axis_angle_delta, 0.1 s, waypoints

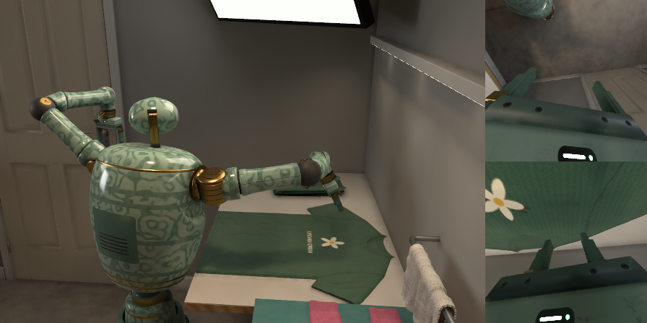R 584 -521 924, 20 -37 -91, 85 53 -3, 54. L 331 440 1122, 0 0 -100, 0 100 0, 110. Base. Camera -1091 -990 1708, 83 45 -33, 47 -88 -1

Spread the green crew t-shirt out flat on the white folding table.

right position: 2.9 -6.9 -3.7; rotation: -0.48 -0.34 -0.81 8.2; gripper: 4.6
left position: 0.0 0.0 0.0
base: 0.0 0.0 0.0
